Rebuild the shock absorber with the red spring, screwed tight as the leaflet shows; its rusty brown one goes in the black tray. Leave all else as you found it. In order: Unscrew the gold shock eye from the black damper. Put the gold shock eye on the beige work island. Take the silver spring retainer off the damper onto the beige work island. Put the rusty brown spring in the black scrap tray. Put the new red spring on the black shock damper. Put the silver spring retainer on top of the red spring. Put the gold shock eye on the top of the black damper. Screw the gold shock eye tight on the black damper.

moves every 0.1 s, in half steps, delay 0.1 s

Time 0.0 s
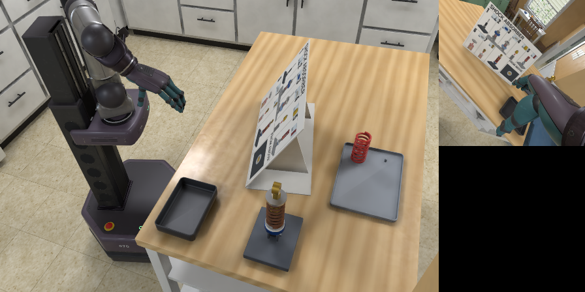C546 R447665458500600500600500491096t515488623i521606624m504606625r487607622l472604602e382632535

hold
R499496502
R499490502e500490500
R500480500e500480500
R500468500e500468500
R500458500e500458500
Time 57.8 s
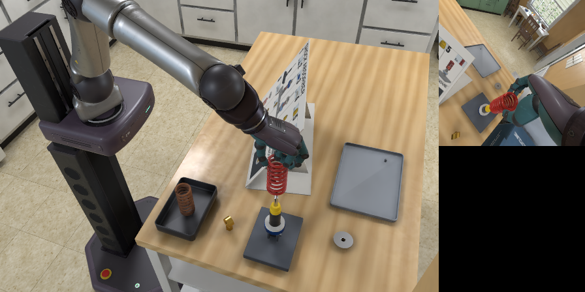C546 R519652388495600500600505500037t516521624i524574625m506573625r490543556l478542551e428579439

R497568497
R497566500
R496554502
R499544502
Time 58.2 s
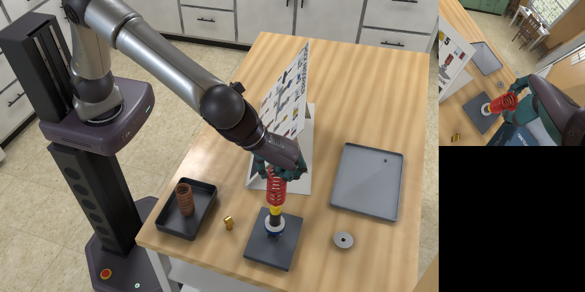C546 R519664387496600502600504500037t516521624i524574625m506573625r490543556l478542551e429582435

R499538502
R499540502
R496544502
R497552500
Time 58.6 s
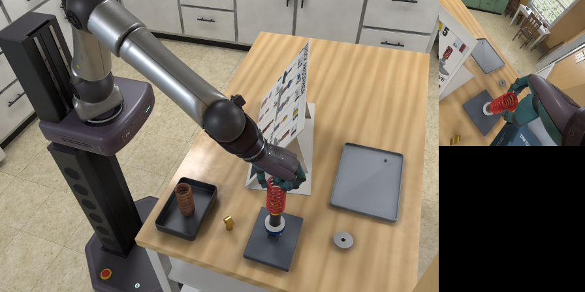C546 R519670387496600502600504500037t516521624i524574625m506573625r490543556l478542551e430583433

R497558500
R499554502
R499546502
R499532502
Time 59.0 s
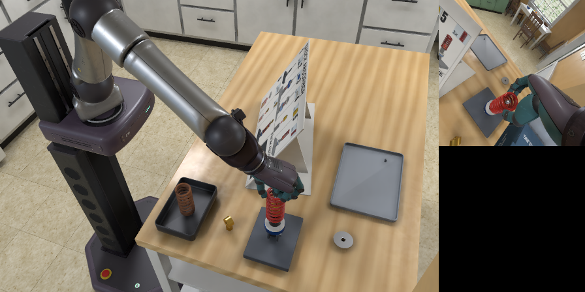C546 R519680387496600502600504500037t516521624i524574625m506573625r490543556l478542551e432586430

R497522500
R496512502
hold
hold
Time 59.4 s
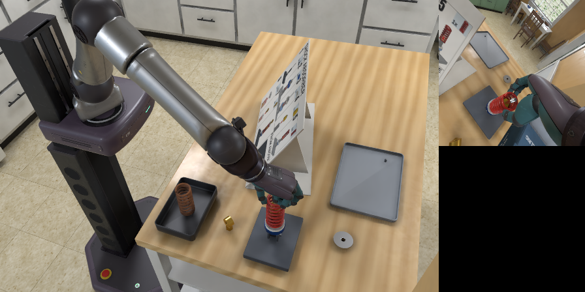C546 R519685387496600502600504500037t516521624i524574625m506573625r490543556l478542551e433587428

R499498502
hold
Rt502516497i498491498m500493498
R499500502500504500500t501505499i499497499m500497499
R499500502500506500500t500499500i500501500m500501500
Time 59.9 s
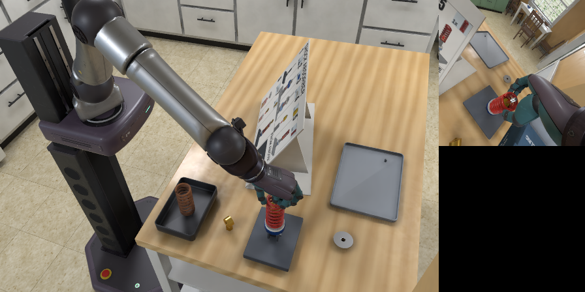C546 R519685387496600501600504500038t516520624i524574625m506573625r490543556l478542551e433587428

R499498502t500497500i501503500m500503500
R497496500t500496500i501505500m500505500
R497488500t500488500i500512500m500513500r500498504l500499504
R497474500i499510500m500510500r500499504l500499503
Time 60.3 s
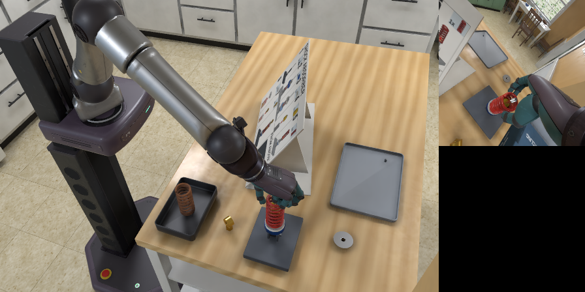C546 R519685387496600502600504497047t516516624i525578625m507577625r490543556l478542551e433587429

R497452500t499493500i499506500r500498507l501498505
R500434503500502500500i500501500r500499504l500500503
R515424510500510500500r500501503l500500503
R535428518498520499500r500500502l500500502
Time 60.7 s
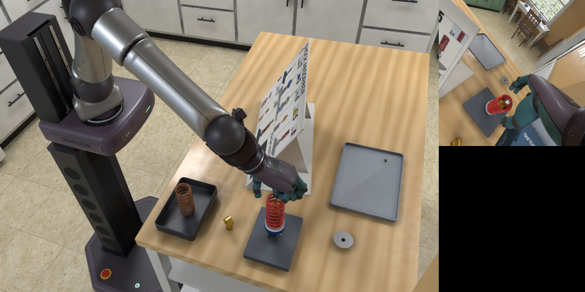C546 R520675387496600502600504496064t515507624i524587625m507586625r490541563l478540556e431584433

R565466531498536499500r500499503
R587508539498548499500l500500501
R602546539498558499500l501500501
R608558525497562497500
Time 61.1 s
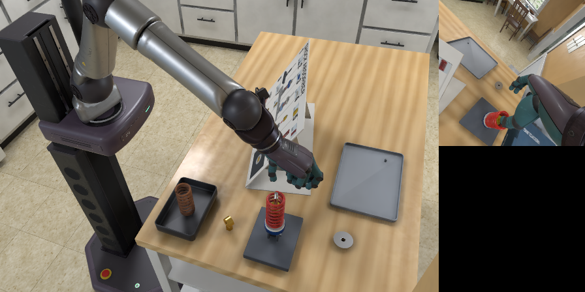C546 R533674392496600502596504471064t515507624i524586625m507586625r490540566l478540558e441584442

R610560504495564496500
R609560483495564496500l500499501
R601568464495560496500
R590576455495554496500
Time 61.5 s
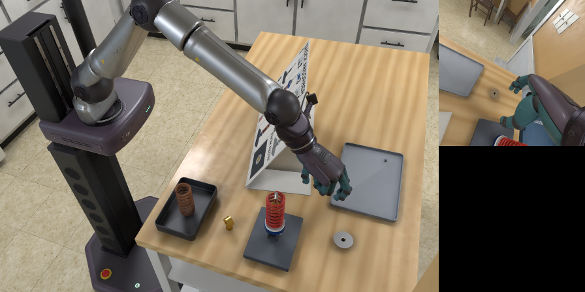C546 R549683392498600502581503442064t515507624i524586625m507586625r490540566l479539559e456593450

R571594457497544497500
R552608465497534497500
R533622475497524500500
R519622482497516500500
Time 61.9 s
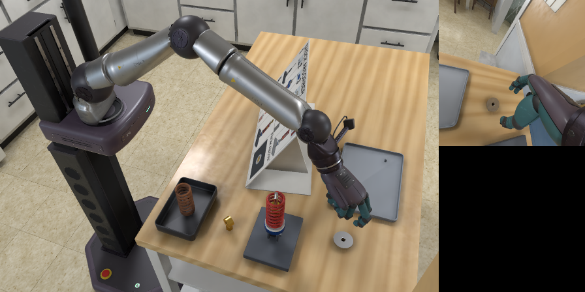C546 R562699385500600501564501423064t515507624i524586625m507586625r490540566l478539559e473614454

R509610489
R502588494498504499500
R498554496
hold
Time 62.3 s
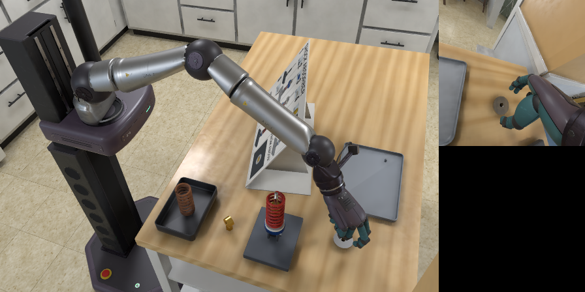C546 R564717384499600500560500420064t515507624i524586625m507586625r490540566l478539559e479629453

R498506499
R497500500
hold
R497500500
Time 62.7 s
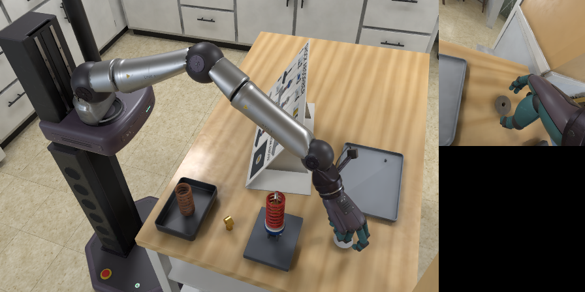C546 R564719383500600500560500420064t515507624i524586625m507586625r490540566l478539559e480631452

R497508500
R497518500
R497528500
R497532500501500498500
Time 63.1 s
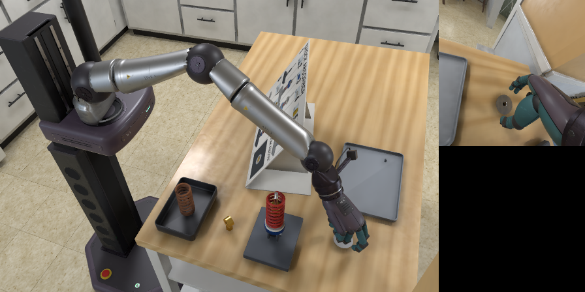C546 R564721384500600500560500420064t515507624i524586625m507586625r490540566l478539559e480632453

R497530500
R497526500
R497518500
hold
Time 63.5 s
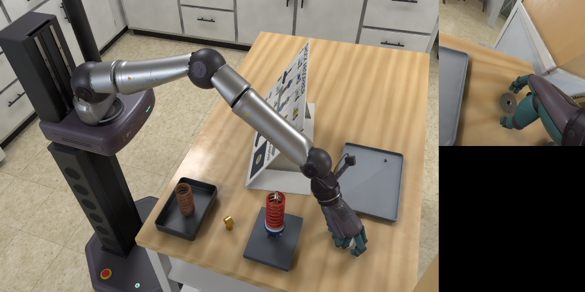C546 R564726384500600500560500420064t515507624i524586625m507586625r490540566l478539559e481635452

hold
hold
Rt500506500i500494500m500494500
Rt500513500i500488500m500488500
Rt500512500i500488500m500488500
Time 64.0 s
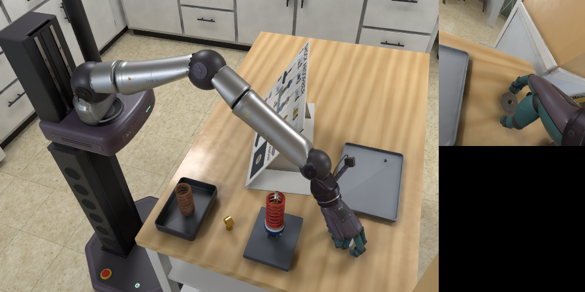C546 R564727384500600500560500420058t515510624i524583625m506583625r490540566l478539559e481636452

Rt500502500i500497500m500498500
R497500500t501506499i499499499m500499499r500500499l500500499
Rt501513498i499496499m500496499r500500497l501500497
Rt501517497i499493499m500493498
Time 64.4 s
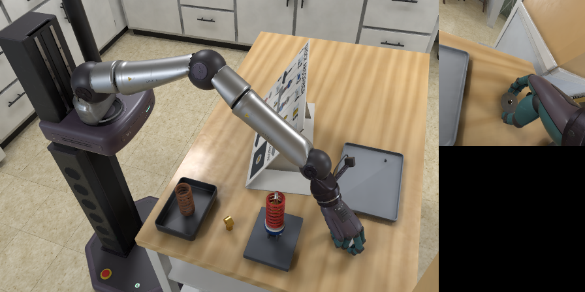C546 R564727384500600500560500420044t515517624i524577625m507577625r490540565l479539558e481635452

Rt501515498m500492499r500500497l501501497
R497498500t501516497i499490499m499490498r500500497
R497488500r500500497l500501498
R497472500i499491499r500500497l500500498e499490507
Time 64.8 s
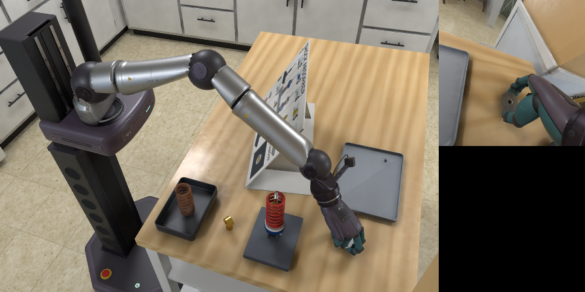C546 R564726384500600500560500420043t515518624i524576625m506576625r490540561l479540555e481635452

R497440500t500516497r500500497l500500498
R494408501
R487382500500502500500m501491498r500501498l500501498
R479370501500504500500
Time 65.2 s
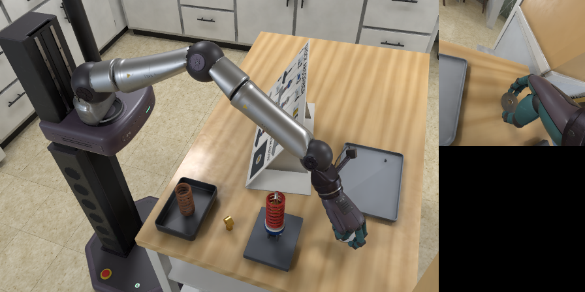C546 R563714384500600500560500420043t515518624i524576625m506576625r490540558l479540553e479627454

R468366502500508500500
R455366505500510500500r499501499l500501499
R437374505500516500500
R421384506500518500500
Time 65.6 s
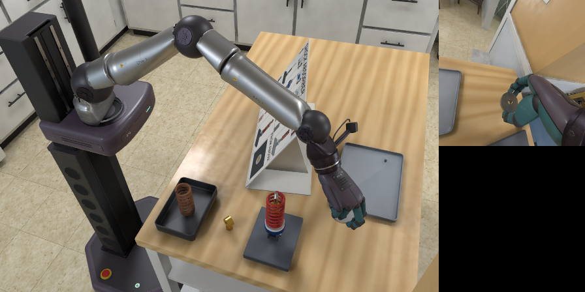C546 R557691384501600500555499417043t515518624i524576625m507576625r490541557l478542551e473611459

R401404508502524501500r500502499
R386420508502528501500
R374434509500530503500
R372444510500530503500
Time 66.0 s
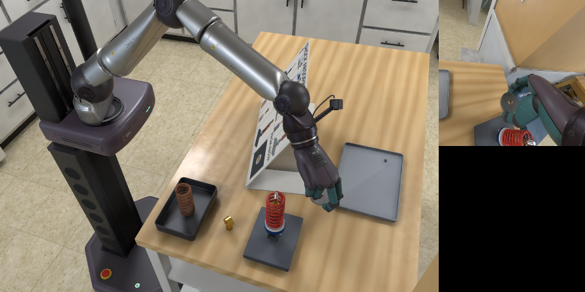C546 R542678385501600500544500410043t515518624i524576625m507576625r490543556l478542551e466600465

R379456510500530503500
R393472509500526500500e461462548
R427496505500518500500
R460516501
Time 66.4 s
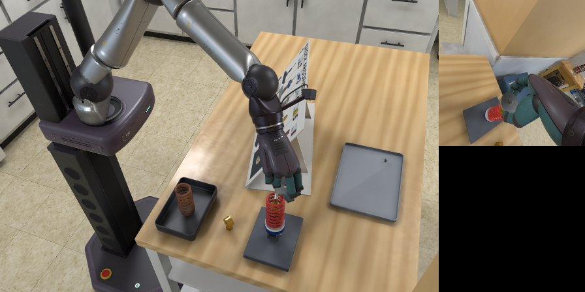C546 R522671387501600500529500404043t515518624i524576625m507576625r490543556l478542551e457590475

R486522499
R494514498500502503500
hold
hold
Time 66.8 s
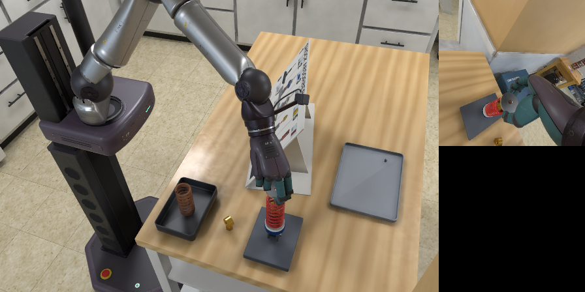C546 R519674387500600500526500403043t515518624i524576625m507576625r490543556l478542551e457589477

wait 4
R497498497
hold
hold
hold
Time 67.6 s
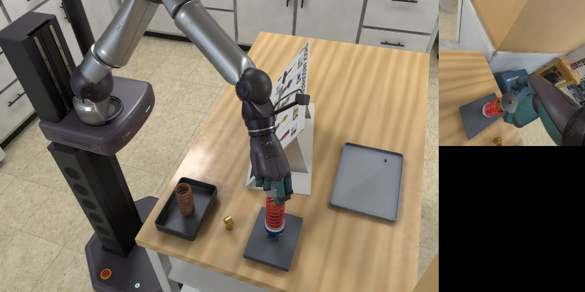C546 R519674387500600500526500403043t515518624i524576625m507576625r490543556l478542551e457590477

R498504499498500499500
R497508500497500497500
R497512500
R497512500
R497514500
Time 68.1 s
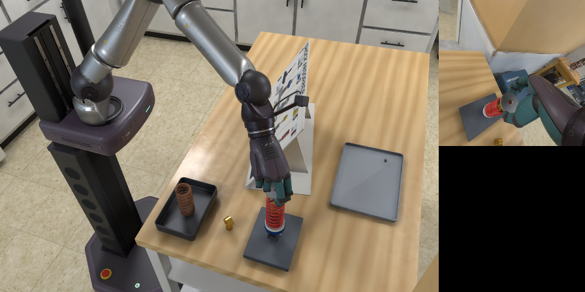C546 R519675387501600499526499403043t515518624i524576625m507576625r490543556l478542551e457590477

R497518500
R497520500
R498522499
R498520499
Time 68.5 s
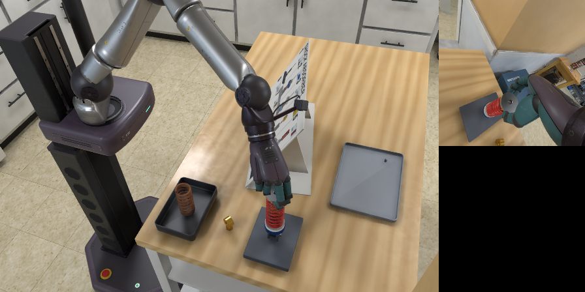C546 R519679387501600499526499403043t515518624i524576625m507576625r490543556l478542551e459591477

R498520499
hold
R497506500
hold
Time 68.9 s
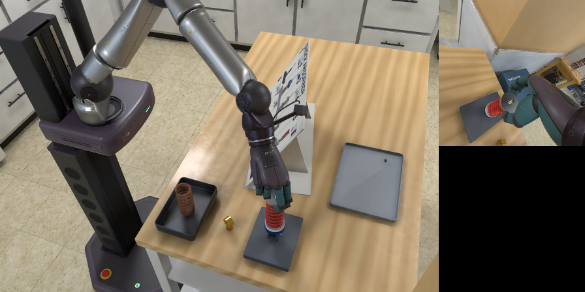C546 R519681387501600499526499403043t515518624i524575625m507576625r490543556l478542551e460592477

hold
R497500500500496500500t500508499i500496500m500495499
R497500500500494500500t500499500i500499500m500499500
Rt500498500i500502500m500502500
R497498497t500496500i500504500m500504500
R497488497t500491500i500511500m500510500r500499502l500499501
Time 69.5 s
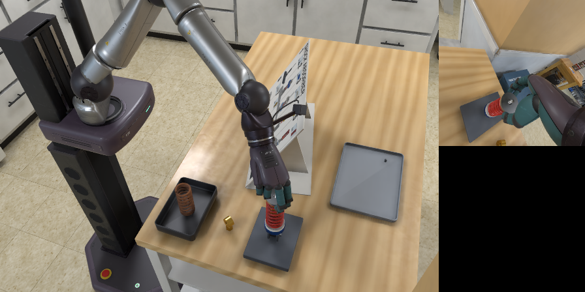C546 R519681387501600499528499404047t515515624i524577626m507577625r490543556l478542551e459592476

R497472497m500509500r500497503l501497503
R497446500i500505500r500499505l500499504
R496424502500496500500m500501500r500499503l500499503
R489416504499482502500t501500500r500500502l500501504
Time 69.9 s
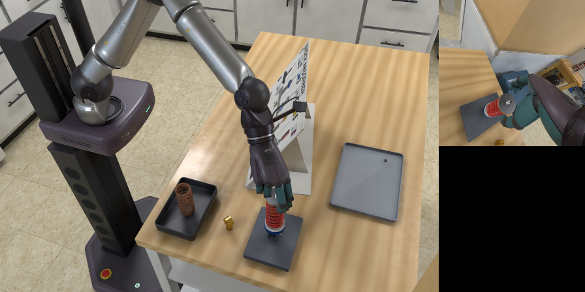C546 R519676387501600499528499404064t514507624i524586626m507587625r490541560l478540554e456589477

R478424505499464504500r500500502l501499504
R467454509497444507500r500500502l501499504
R458484510495430509500r500500502
R455508515494422511500r500500502
